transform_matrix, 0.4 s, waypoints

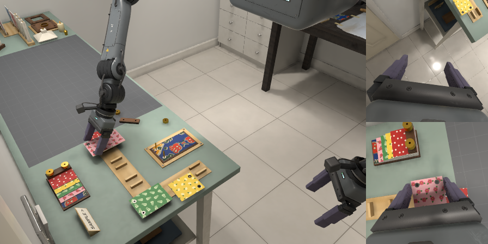R 511 -332 47, 52 0 -85, 1 -100 1, 81. L 199 348 173, 36 -32 -88, -69 -73 -1, 94. Base. Camera 730 524 830, -45 -62 -64, -80 60 -2
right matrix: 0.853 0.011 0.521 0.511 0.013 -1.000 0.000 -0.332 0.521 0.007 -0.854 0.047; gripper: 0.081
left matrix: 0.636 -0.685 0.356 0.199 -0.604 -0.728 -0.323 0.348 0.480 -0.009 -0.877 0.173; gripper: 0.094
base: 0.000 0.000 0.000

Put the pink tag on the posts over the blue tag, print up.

right matrix: 0.854 0.011 0.521 0.473 0.012 -1.000 0.000 -0.301 0.520 0.006 -0.854 0.093; gripper: 0.073
